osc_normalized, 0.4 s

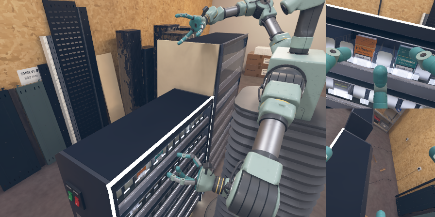R 525 -50 527, 23 93 -29, 97 -21 12, 142, tips 0 -82 147, 71 41 147, -71 41 147. L 318 398 70, 99 14 7, 6 -74 67, 63, tips 0 54 147, 47 -28 147, 8 4 130. Camera 57 902 616, 48 -76 -45, -85 -53 0

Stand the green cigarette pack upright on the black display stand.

[0.001, -0.002, 0.000, 0.000, 0.000, 0.000, -1.00, 0.000, 0.000, 0.000, 0.000, 0.000, 0.000, 0.000, 0.000, 0.000, 0.141, -0.246, -0.045, 0.212, 0.169, -0.184, 0.12, 0.000, 0.000, 0.000, 0.000, 0.000, 0.000, 0.000, 0.000, 0.000]
